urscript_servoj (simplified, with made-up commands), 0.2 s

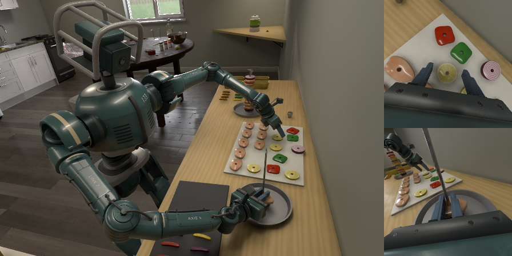R joints 65 10 -94 60 -7 27 -108, 544 158 60, 16 97 -20, 99 -16 -1, 14. L joints 108 87 -128 94 -121 57 71, 436 598 50, 33 38 -86, 76 -65 1, 70. Torso joints 377. Base. Camera 764 -464 704, -56 67 -50, 80 60 -9
right: servoj([1.1383, 0.1666, -1.6322, 1.0447, -0.1231, 0.4649, -1.8782])
right: rq_move(222)
left: servoj([1.8906, 1.5108, -2.2359, 1.6493, -2.1062, 0.9873, 1.2474])
left: rq_move(93)
set_torso([0.377])
set_base([0.000, 0.000, 0.0000])

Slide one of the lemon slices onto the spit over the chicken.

right: servoj([1.1358, 0.1618, -1.6422, 1.0316, -0.1261, 0.4682, -1.8743])
left: servoj([1.8902, 1.5068, -2.2363, 1.6463, -2.1031, 0.9871, 1.2464])
set_base([0.000, 0.000, -0.0001])
